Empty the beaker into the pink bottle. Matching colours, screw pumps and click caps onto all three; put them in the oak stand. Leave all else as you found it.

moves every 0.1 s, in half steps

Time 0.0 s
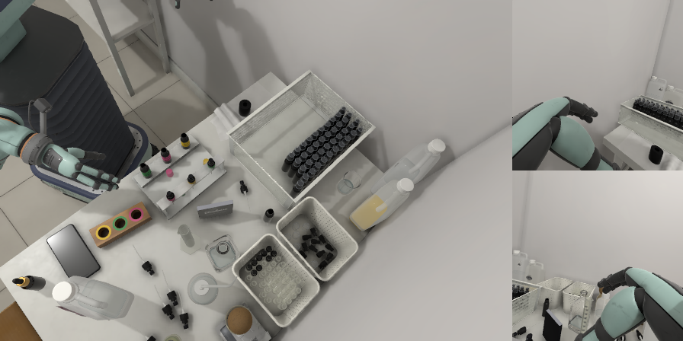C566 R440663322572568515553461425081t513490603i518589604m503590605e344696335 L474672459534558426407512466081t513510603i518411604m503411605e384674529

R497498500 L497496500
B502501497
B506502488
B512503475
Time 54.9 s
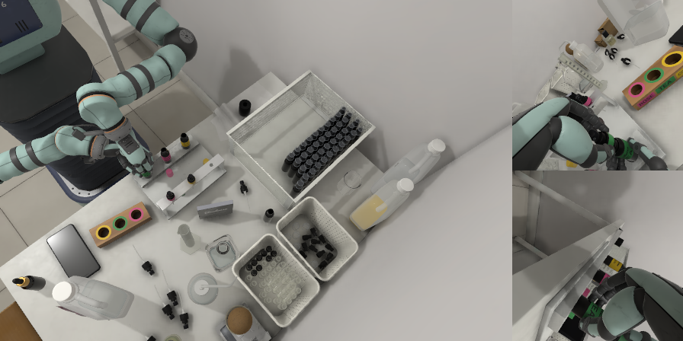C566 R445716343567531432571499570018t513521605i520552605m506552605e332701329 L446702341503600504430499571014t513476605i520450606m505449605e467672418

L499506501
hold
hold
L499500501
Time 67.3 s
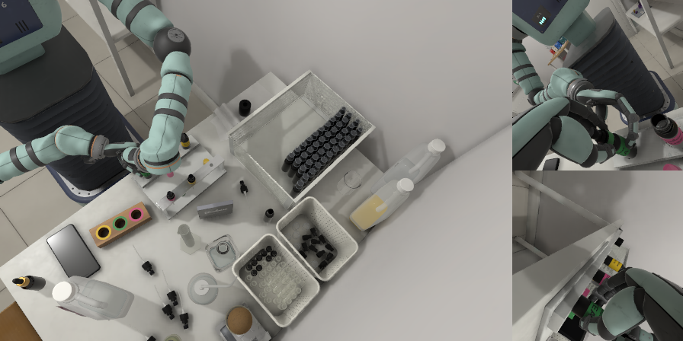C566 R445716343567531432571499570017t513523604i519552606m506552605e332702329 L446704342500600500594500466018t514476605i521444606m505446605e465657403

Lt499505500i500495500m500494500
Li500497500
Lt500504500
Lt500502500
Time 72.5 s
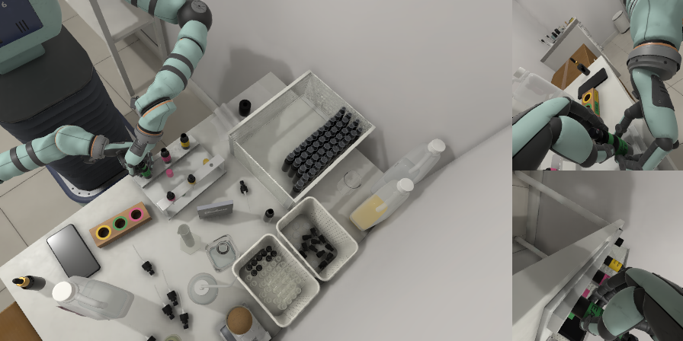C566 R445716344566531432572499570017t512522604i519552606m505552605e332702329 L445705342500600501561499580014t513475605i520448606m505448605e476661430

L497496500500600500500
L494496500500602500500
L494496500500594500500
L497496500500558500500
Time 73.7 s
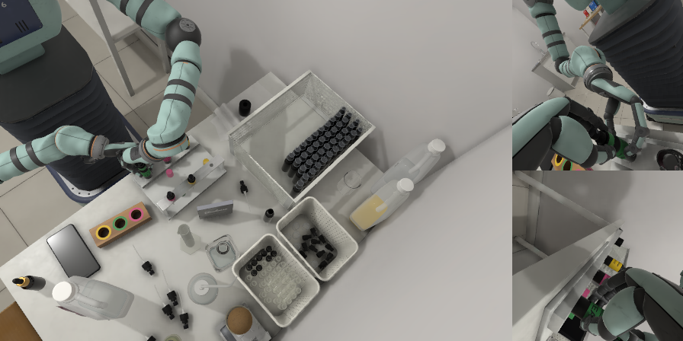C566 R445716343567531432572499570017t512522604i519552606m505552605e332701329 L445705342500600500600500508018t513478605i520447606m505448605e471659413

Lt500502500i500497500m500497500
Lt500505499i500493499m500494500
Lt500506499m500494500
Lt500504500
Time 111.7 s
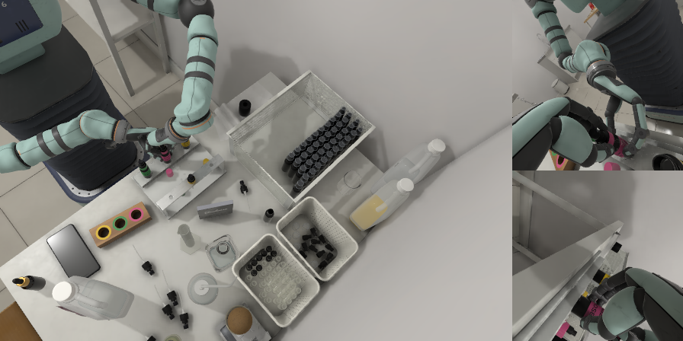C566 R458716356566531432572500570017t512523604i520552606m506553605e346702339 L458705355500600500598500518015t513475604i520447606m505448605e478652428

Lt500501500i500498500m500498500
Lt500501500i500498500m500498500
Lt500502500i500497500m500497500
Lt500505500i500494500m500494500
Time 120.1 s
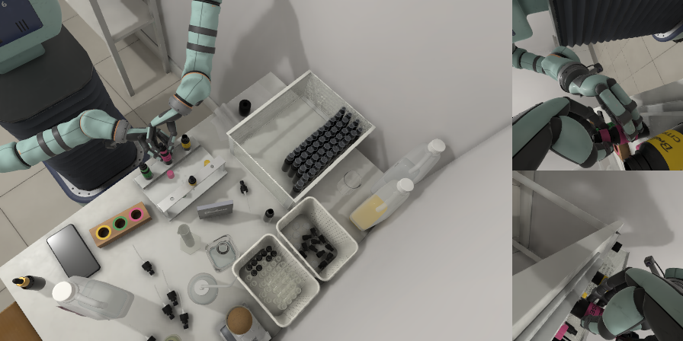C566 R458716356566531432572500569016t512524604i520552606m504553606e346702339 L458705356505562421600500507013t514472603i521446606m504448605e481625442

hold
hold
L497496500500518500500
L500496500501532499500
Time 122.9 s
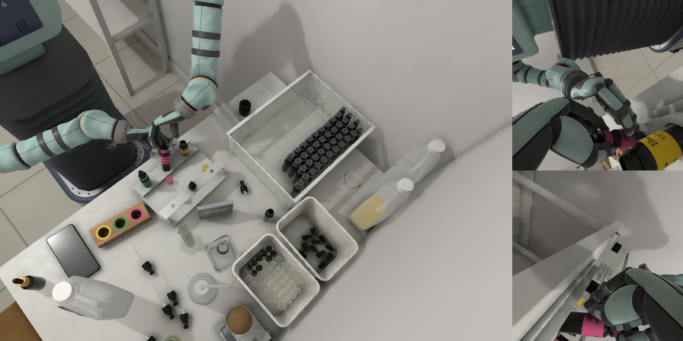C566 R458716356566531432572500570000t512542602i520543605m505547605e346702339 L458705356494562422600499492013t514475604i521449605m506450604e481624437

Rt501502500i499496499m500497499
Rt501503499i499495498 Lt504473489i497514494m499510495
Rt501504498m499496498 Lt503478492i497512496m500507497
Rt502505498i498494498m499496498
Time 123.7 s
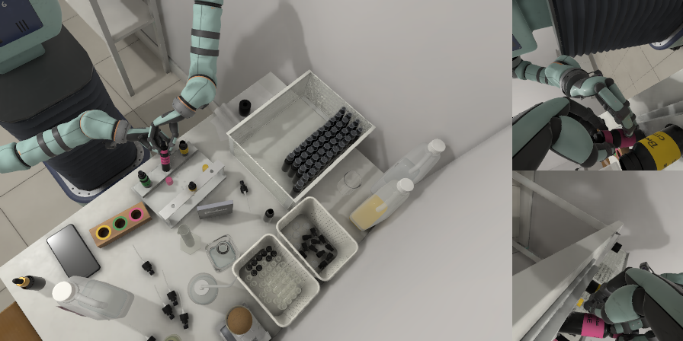C566 R458716356566531432572500570000t512543602i520542605m505546605e346701339 L458705356497562422600499495013t514475604i520448606m505450604e481624439

Rt502510495i498492497m500493497 L493496499499468501500
Rt503511495i498492497 L492496500499466501500t502479493i498513495
Rt502512494m499492496 L493496499500468500500t502477491i498515494m500509496
Rt502513493i496491496m499492496 L494498500499468499500t501479493i499514495m500507497
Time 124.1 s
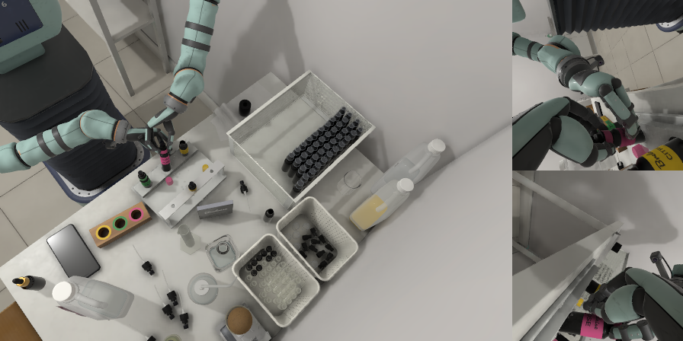C566 R458716356566531432572500570000t513544602i521540605m505545605e346701339 L458705356518562423597500522013t515475604i519448606m505450604e482628447

Rt502514493m499491496 L493498499499472499500
Rt503515492i497491495m500491495 L496496502500484500500t501476490i498515494m500508496
Rt504516492i498490495 Lt501473489i496516494m500509496
Rt503514493i498492496m500492495 Lt501475489i496515494m500508496
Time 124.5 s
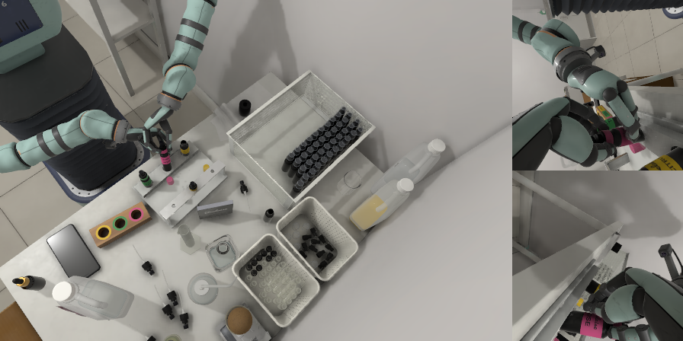C566 R458716356566531432572500570000t513544602i520539604m505545605e346701339 L458705356527562426594500535013t514475605i522448606m505450604e482635453

Rt501505497i498498499m499496498 Lt501479492i497513495m500506497
Rt500497500i499501501m499500500
R496496502t500494501i500503501m499502501 L497496500503500500500t500482494i498512496m500505498
R494496503t500484503i501510503m499510502 L497496497506500500500t500484495i498511496m500505498
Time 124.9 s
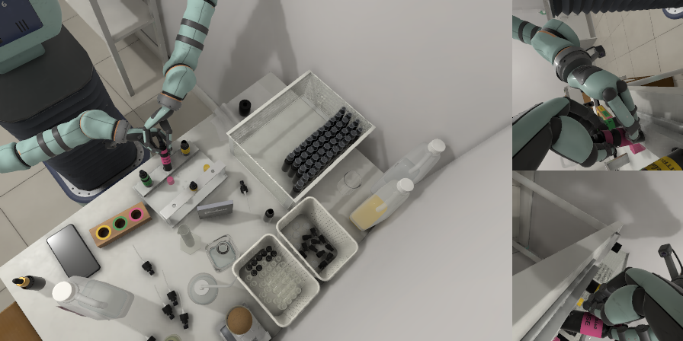C566 R458716356566531432572500570000t513542602i521541605m505546605e346702339 L458705356527562427594500535013t514475604i521448606m505450604e482634453

R494494503t500473502i502521502m500518501 L497494492510500501500t500486496i498510497m500504499
R494494503t500470501i501525501m500519500 L498492490516500503500
R494496500t499473500i500515499 L499490486520500505500t501485495
R496496502i499510498 L499490483523500504500t501483495i498510496m500505498
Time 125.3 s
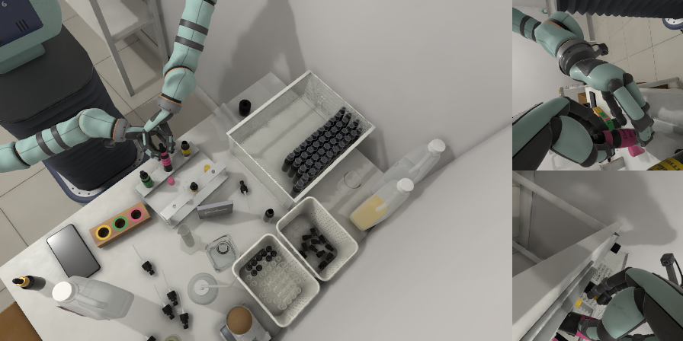C566 R457715357566531432572500570036t513515604i522562607m505566606e346702339 L458705354525570434594499535014t513475605i521448606m505449605e481625443

Rt500496500i499505498 L499492483526500504500t501482494i498511496
Rt500501501 L499492483529500504500t501485495i498510496
Rt500503501i499501499 L501494484526500504500t502487496i498509497m500504498
Rm501499500 L501496484523498504500t502485495m500505498
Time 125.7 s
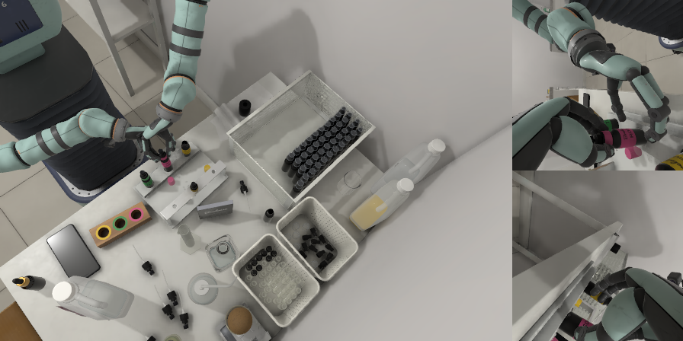C566 R457715357566531432572500570044t513510604i521566606m505568606e346702339 L458704350522583448594496534014t512475605i520448605m505449605e476610426

Ri499500500 L499496489519500503500t502488497i498508498m500503499
L498498493513500501500
L498500496508500500500i499508497
hold
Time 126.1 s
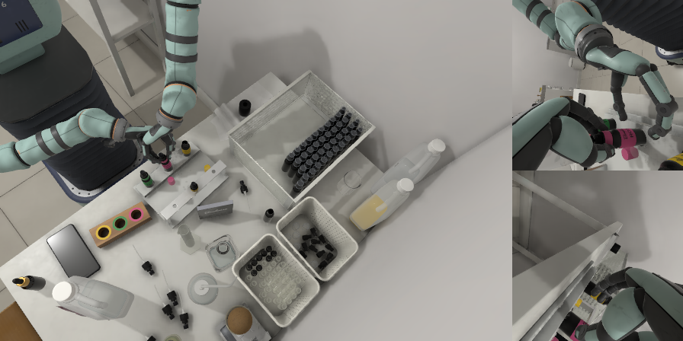C566 R457715357566531432572500570042t513512604i520567605m506567606e346702339 L459705349521588457594494534014t513475605i520448606m506449605e471605416

hold
hold
R500498492 L499498501499500504500
R502498483 L503498503497500506500e512516511
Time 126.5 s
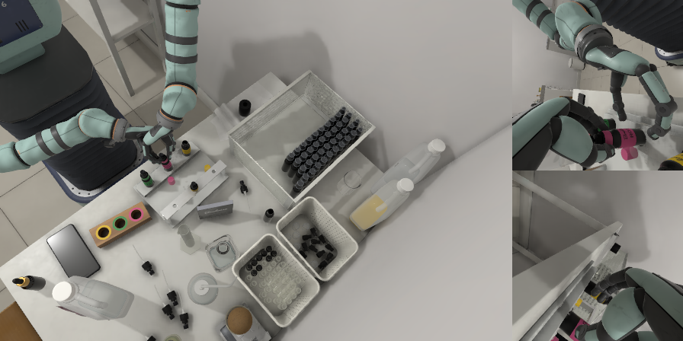C566 R457715356566531432572500570042t513512604i520566606m506567606e346702339 L459705349520588457594495534014t513475605i521448605m506449605e471605416

R506498476 L504500501497500506500e515522513
R507498474 L503500503496500507500
R506498476
R503496479 L500496500t502487496
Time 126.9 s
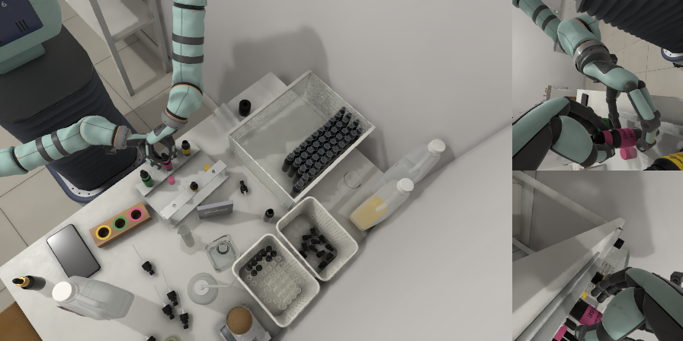C566 R459716351566531432572500570042t513512604i520566606m506567606e346700336 L460705349516588455594500534014t513475605i521448605m506449605e473608419

R501496487 Lt502488497
hold
R497498500
hold
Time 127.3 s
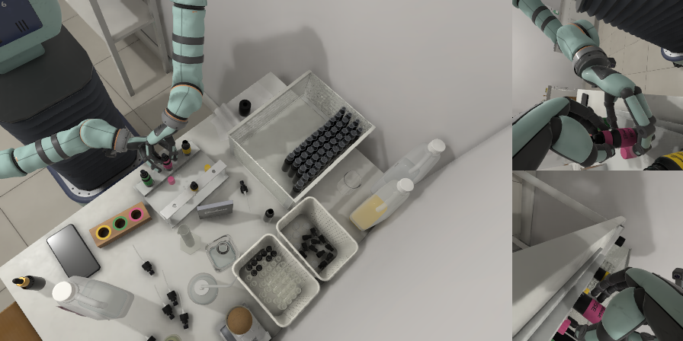C566 R459716349566531432572500570042t513512604i520566606m506567606e347699335 L460705349516588455594500534014t513475605i521448605m506449605e473608419

Rt500503500i500497500m500497500 Lt501491497i498506498m500502499
Rt500505500i500495500m500494500 Lt500497500i499502500m500501500
Ri500495500 Lt500501500i500499500m500499500
Rt500504500i500494500m500494500 Lt500501500m500499500
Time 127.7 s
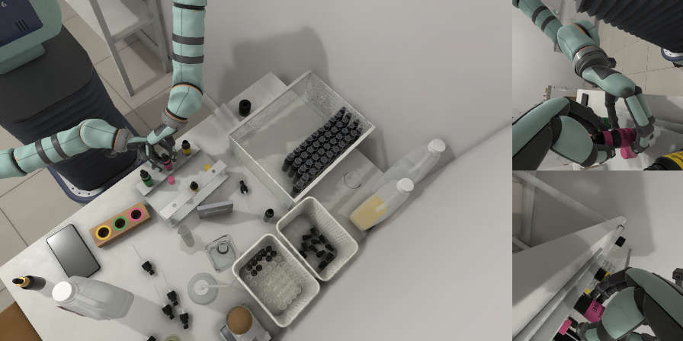C566 R459716349566531432572500570034t513515604i520562606m506562606e346699335 L460705349516588455594500534016t513477605i521447606m506448605e473608419

Rt500504500i500494500m500494500 Lt500501500i500498500m500498500
Rt500504500i500494500m500494500 L497498500t500502500i500498500m500497500
Rt500504500i500494500m500494500 Lt500505500i500494500m500494500
Rt500504500i500494500m500494500 Li500494500m500494500
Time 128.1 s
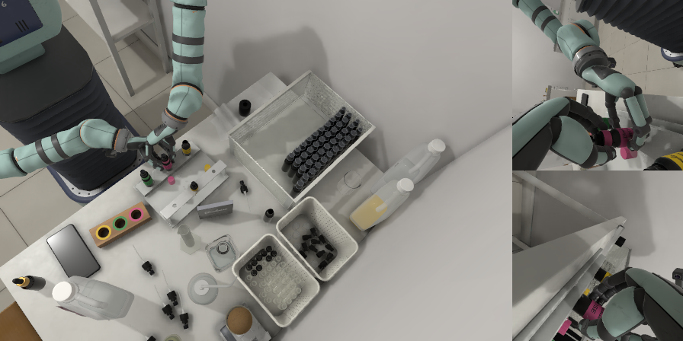C566 R459716349566531432572500570024t513520604i520556606m506555606e346699335 L460706349516588455594500534022t513479605i521444606m506445605e473609419

Rt500504500i500500499m500494499
Rt500501500i500498499m500498499 Lt500501499
Rt500505499i499496499m499498499 Lm500499500
Rt501510498i499494499m499496498
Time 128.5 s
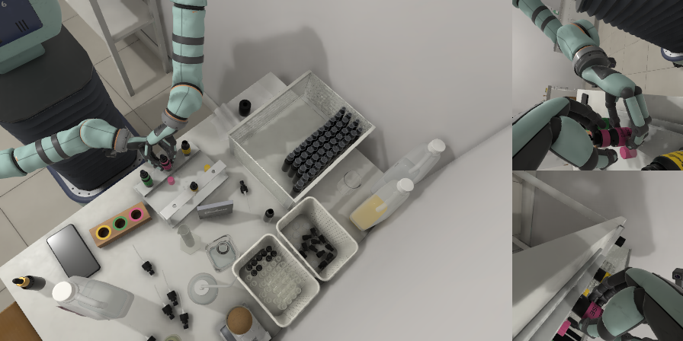C566 R459716349566531432572500570021t513520605i520554605m506553606e346699335 L460706349516588455594500534029t513482604i521440606m506440605e473609419

Rt501512497i499494499m499495498 Li499500500
R499496501m500495498
Rt501512497i499493498m500494498
hold
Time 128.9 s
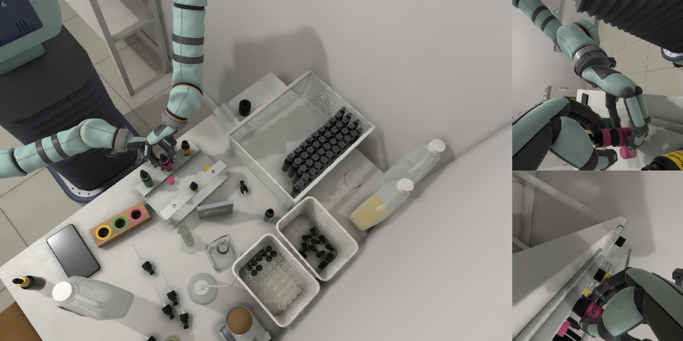C566 R459716349566531432572500570019t513521604i520553606m505552605e347699335 L460706349516588455594500534029t513482604i520440606m506440605e473609419

hold
hold
R499496501
hold
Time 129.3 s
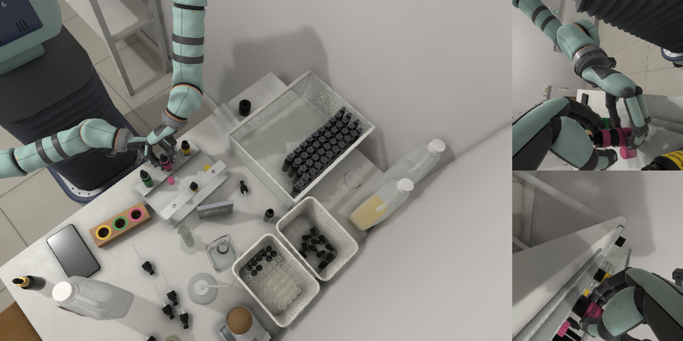C566 R460716349566531432572500570019t513521604i520553605m505552605e347699335 L460706349516588455594500534029t513482604i520440606m506440605e473609419

R499496501
hold
hold
Rt501515496i499492498m500493497 L494498500496488496500
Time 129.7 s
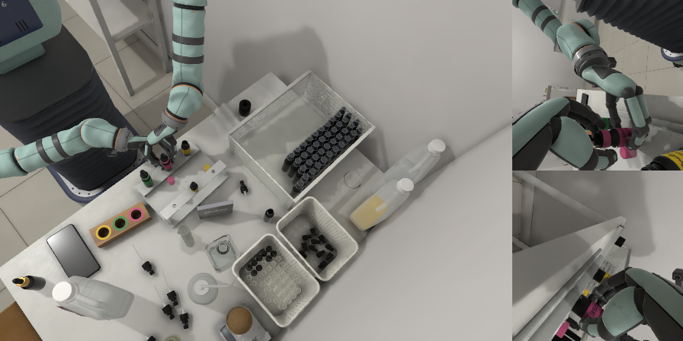C566 R460716350566531432572500570019t513521604i520553605m505552605e347699335 L460706349516588455594500534029t513482604i520440606m506440605e473609419

Rt502524492i498488496m499489495 L492498500491476492500
R499498501t503530488i498484494m499485493 L493498502488470489500
Rt503530487 L493498502489466488500
Rt503531487i498484494m499485493 L493498502489466488500
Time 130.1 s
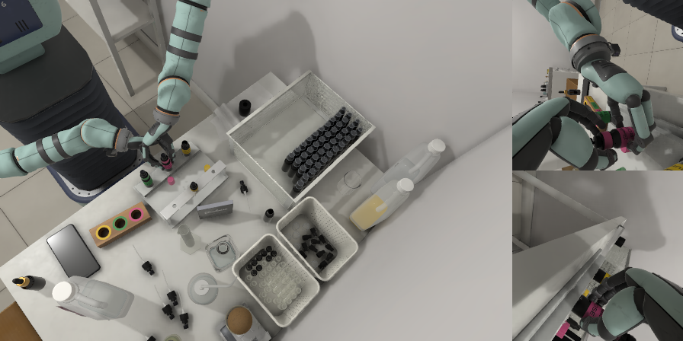C566 R460716350566531432572500570017t513522604i520552605m505551605e347699335 L459706348530584454586497550029t513482604i520440606m506440605e479618431

L494498500488466486500
L497498500487466488500
L496496499487466488500
L494496497485466487500
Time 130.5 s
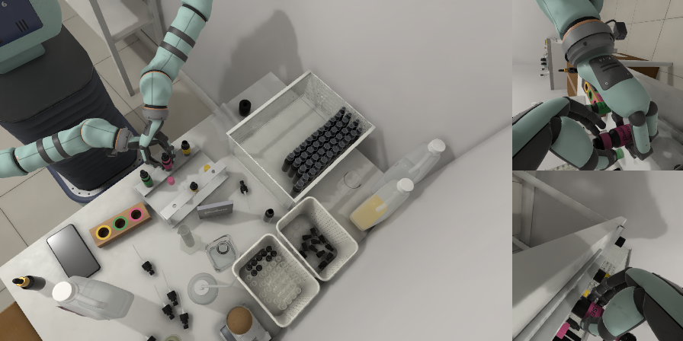C566 R460716350566531432572500570017t512522604i521552605m505552605e347699335 L459706349550576459568495573030t513482604i520440606m506440605e482637442

L494496497486466485500e495558493
L494496497488466486500
L493496496487466488500
L493498499487468488500
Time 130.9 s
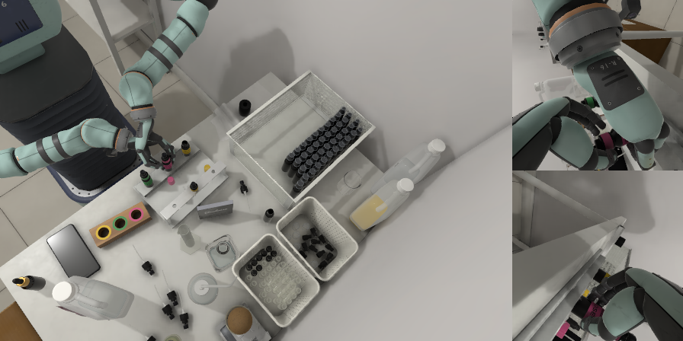C566 R460716350566531432572500570017t512522604i521552605m505552605e347699335 L459705348566567467546498589030t513482604i520440606m506440605e481649439

L496498499489472488500
L496498499494482492500
hold
hold
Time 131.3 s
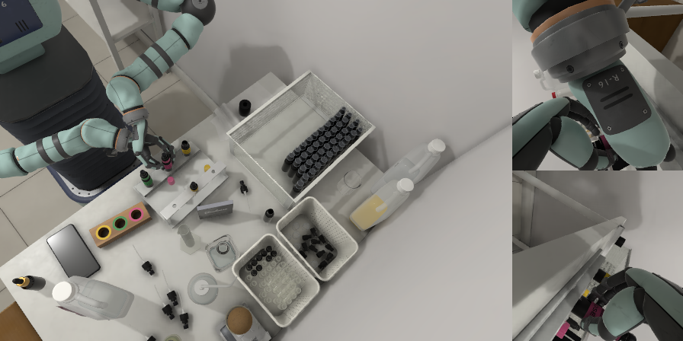C566 R460716350566531432572500570017t511522604i521552605m505552605e347699335 L458705348574562474533500594030t513482604i520440606m506440605e479656436

Rt505531487i496484494
Lt500498500i500504499m500502500
L500496503t500496500i500506499m500505500
L502496504501500499500i500506500
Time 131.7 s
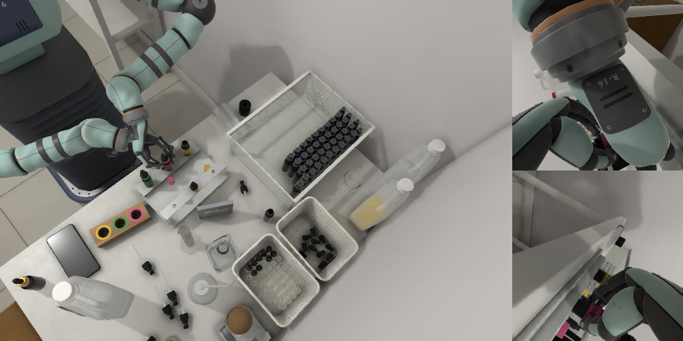C566 R460716350566531432572500570017t512522604i519552606m504551605e347699335 L458705348574562473534500594027t513481604i520442605m506441605e479656437

L502498504t500496500m500505500
Lt500497500i500504500m500505500
Lt500497500i500499500m500505500
L497496500499502499500t500497500i500499500m500499500
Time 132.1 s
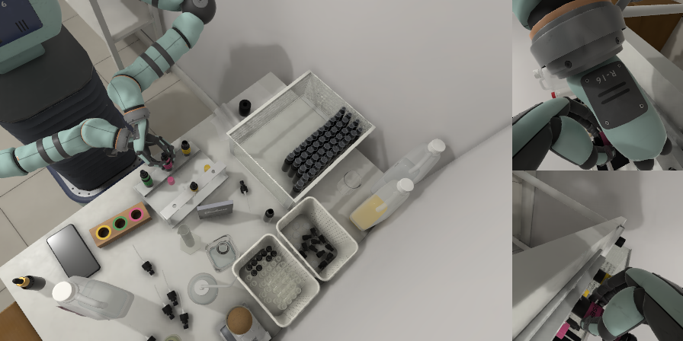C566 R460716350566531432572500570017t512522604i519552606m504552606e347699335 L459705349574562474534499594018t513477604i520446605m506447606e479656437

L499496501499516499500t500495499i500504499m500503499e506476511
L499498504500532500500t501484495i499510497m499509496
L499498507501538501500t503476490i498515495m499515493
L500498506500538500500t503473488i497515494m499515492
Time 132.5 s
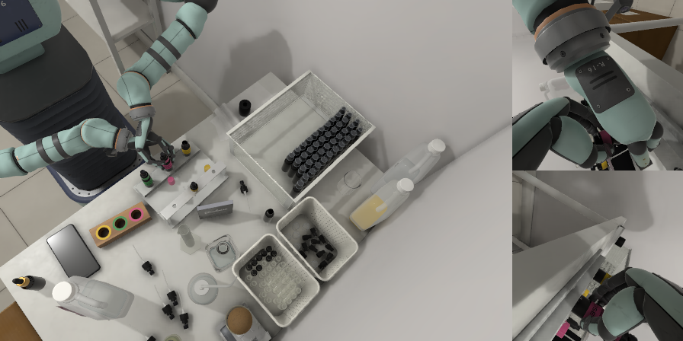C566 R460716350566531432572500570017t512522604i519552606m504551605e347699335 L459705349568561460551500586014t513474604i520447605m505448605e481649442

L502496504500538500500i497515494m499514493
L502496504501536499500t502475489i498516494
L500496503500524500500t501476489
Lt500477490
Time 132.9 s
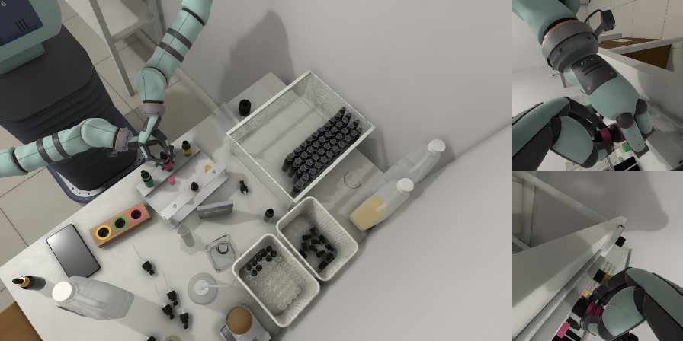C566 R460716350566531432572500570017t513522604i519553606m504551606e347699335 L459705349558561446569499572013t515472603i520446605m504448605e482644447

hold
hold
L499498501500516500500
L500498503500532500500
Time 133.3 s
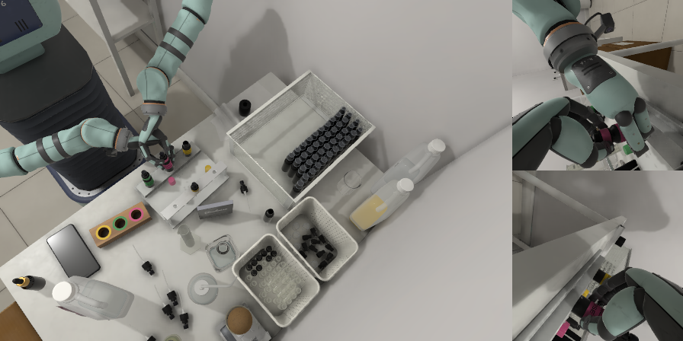C566 R460716350566531432572500570017t513523604i519553606m504552606e347699335 L459705349554561442573500568013t515472603i521446606m504449605e482643448

L502498504500540500500
L502498504500538500500t498477490i497518493
Rt502529487m500483491 L500498503501524501500
hold
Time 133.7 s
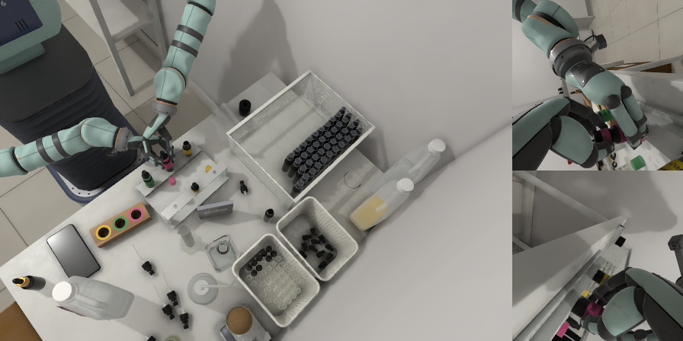C566 R460716350566531432572500569017t513524604i519553606m504553607e347699336 L460705350539561431587500549013t515472603i521445606m504448605e482639450

hold
hold
L496498496499486499500
L494498495499470499500t497478490
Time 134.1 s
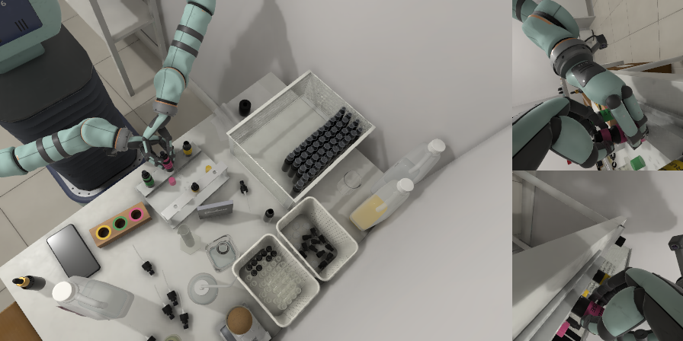C566 R460716350566531432572500569017t513524604i519553606m504552607e347699335 L459705350541561433585500552013t515472603i521445606m504448606e482640450

Rt501528489 L493498496500462500500
L493498496500462500500
L496496496499464499500e499522475
L496496496499464499500
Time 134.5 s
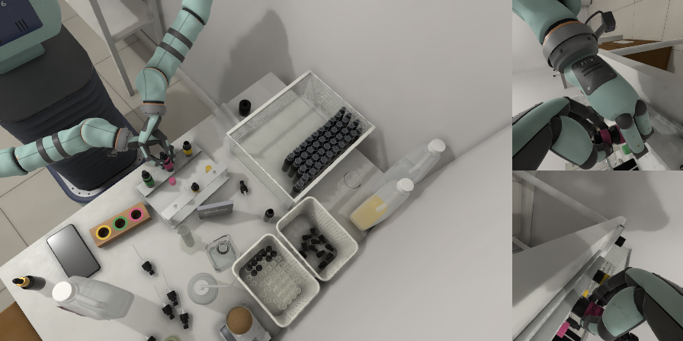C566 R460716350566531432572500570017t513523604i519553606m504552606e347700335 L459706349558562447567500574013t513473603i521447605m504449605e482644447

L494496495501462499500
L494496497501464499500
L496496499500478497500
hold
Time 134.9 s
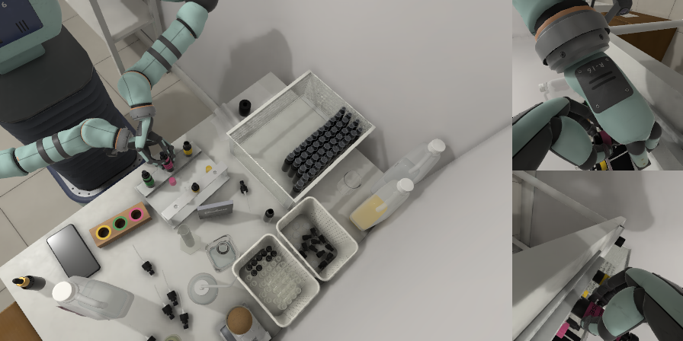C566 R460716350566531432572500570017t512523604i519553606m504552606e347700335 L459706349569562462549500587013t511474603i521448605m504449604e481650441

Lt502475490m500512494
hold
Rt501523492i499487496m500487494 Lt501480493i497511496m500509496
Rt500508498i500496499m500495498 Lt500493498i499504499m500503499
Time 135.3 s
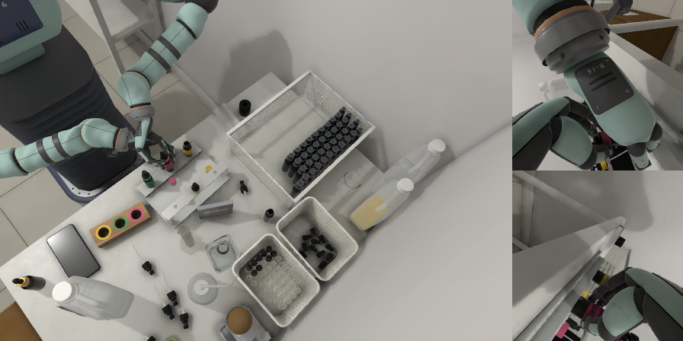C566 R460716350567531432571500570017t512523604i519553606m504552606e347700335 L459706349569561462548500588013t511475604i521448605m504450604e481651441

Rt500499500i500501500m500501500 Lt500500499i500499500m500499500
Ri499501500m500501500 L499496501500500500500t500501499i501498500m500499500
Rt501499500i499502500m500502500 Lt500501500i500498500m500498500
Rt501498500i499502500 L497496500t500501500i500498500m500498500
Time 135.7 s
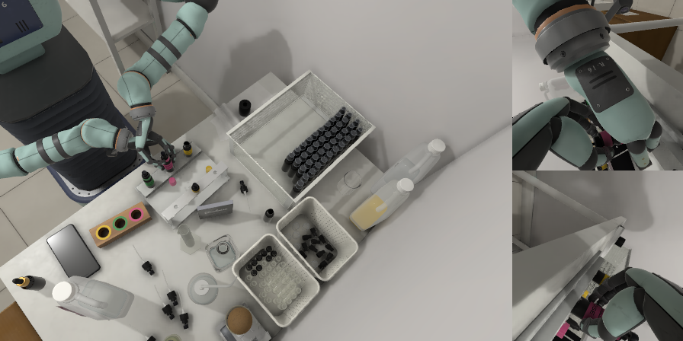C566 R460716350566531432572500570021t511521604i519555606m504554607e347700335 L459706349569561462548500588017t511477603i521446605m504448605e481650441

Rt501495500i500506500m500506499 Lt500505500i500494500m500493500
Rt500492500i501509499m500510499 Lt501505500i500493500m501492500
Rt500495500i501507499 Li499495500
Rt500498500m501505499 Lt501502501
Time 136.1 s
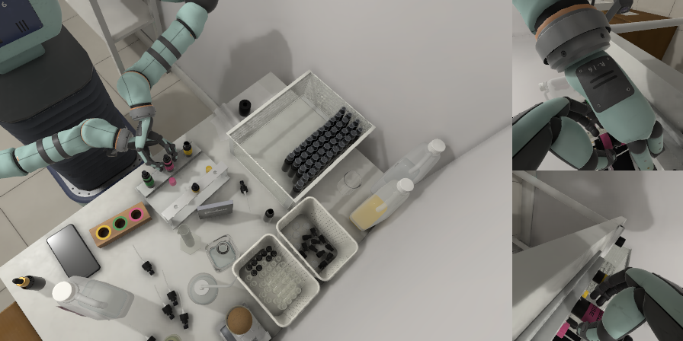C566 R460716350566531432572500570036t512514604i519563605m504563606e347700335 L459705349569561462548500588029t512482604i521440605m505440605e481650441

Ri501501500
Rm501500500
hold
R497496500
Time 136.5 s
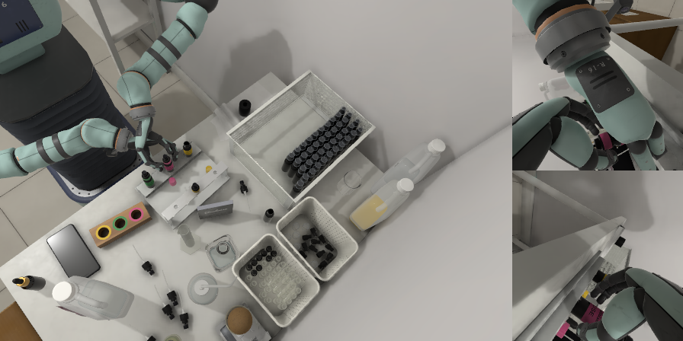C566 R460716350566531432572500570037t512514604i520564605m505564605e347700335 L459705349569561462548500588031t512483604i520439605m505439605e481650441

hold
R496496499
hold
hold
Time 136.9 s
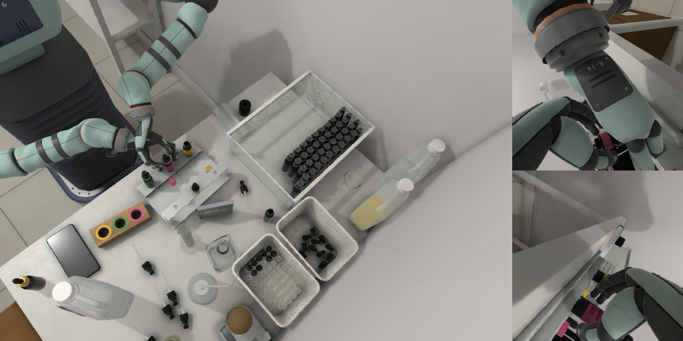C566 R460716350566531432572500570037t512514604i520564605m505564606e347700335 L459705349569561462548500588031t512483605i520439605m505439605e481650441

hold
hold
hold
hold
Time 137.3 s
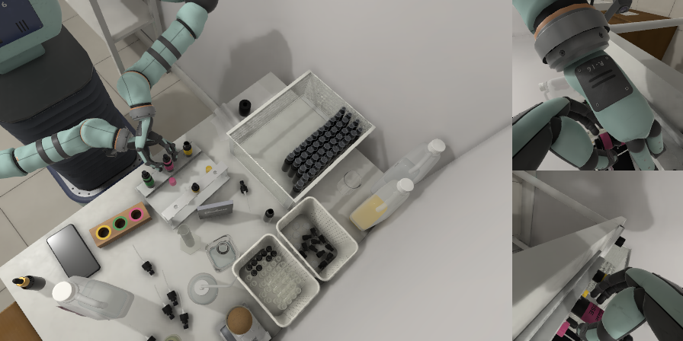C566 R460716350566531432572500570037t512514604i520564605m505564606e347700335 L459705349569561462548500588031t512483605i520439605m505439605e481650441

hold
hold
hold
hold
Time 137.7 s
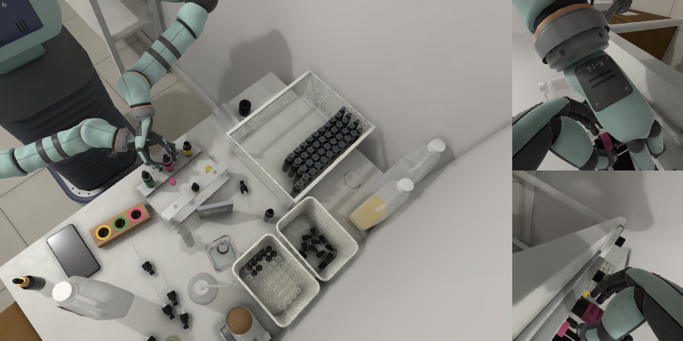C566 R460716350566531432572500570037t512514604i520564605m505564606e347700335 L459705349569561462548500588031t512483605i520439605m505439605e481650441

R490494508t501498500i500502500m500502500 L492482503t500502500i500498500m500498500
R481488518t501493500i500508500m500508500 L486464506t500505500i500495500m500495500
R475482534t500492500i500509500m500508500 L486450506500496506500
R480478549 L490442502502490513500
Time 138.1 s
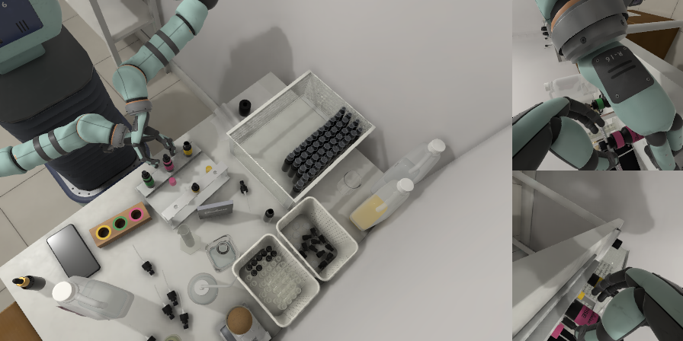C566 R457714352566531432572500570045t513511604i520568605m506569606e345701336 L458701350569562463548500588037t512485605i520436605m505436605e481647442

R506478562499498499500 L507448493504484520500
R532480569499496499500 L523460483504480528500
R539482567500496500500 L534468477504478531500
R534482561500496500500e547486534 L536472476504478531500e501464490
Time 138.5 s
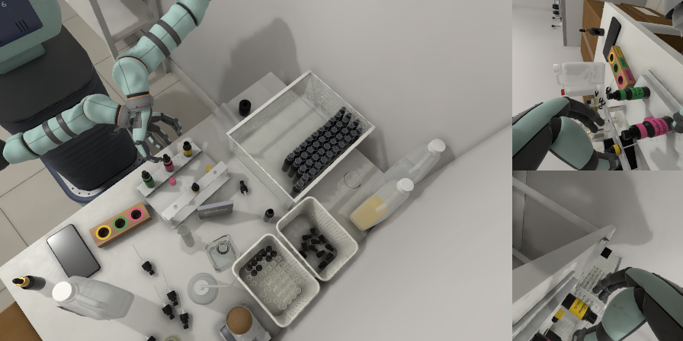C566 R461710368568531433570500571054t512506604i520573605m506572606e352702346 L462691347560576475533505594041t512487605i520434605m505434605e482639440

R524486546e536484519 L534480474504480531500
R513488528e527486509 L534484471504480531500
R505492512 L535490470504478531500
L537496468504478531500
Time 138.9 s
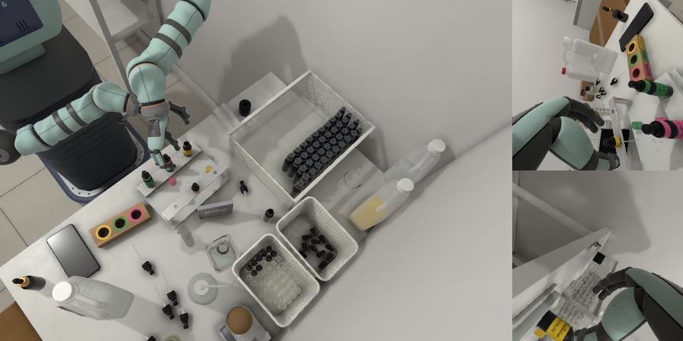C566 R466708375568530434569500572054t512506604i520573605m506572606e358699349 L469689342543589486516508598041t512487605i520434605m505434605e482634437

L535500467504480531500
L532504467506480529500
L532506467504480528500
L529508467503478530500
